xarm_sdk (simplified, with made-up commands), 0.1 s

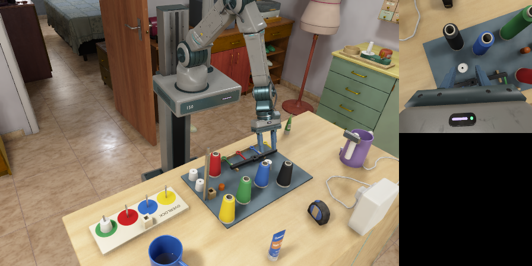R 520 105 116, 41 -6 -91, -13 -99 0, 47. Base. Camera 1194 -601 839, -71 41 -58, 48 88 3
arm.set_servo_cartesian([519.6, 105.0, 116.0, 179.8, -24.4, -7.6])
arm.set_gripper_position(362)
base.move(0.0, 0.0, 0.0)

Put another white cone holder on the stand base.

arm.set_servo_cartesian([522.8, 116.3, 85.1, 180.0, -24.5, -7.5])
base.move(-0.2, 0.0, 0.0)
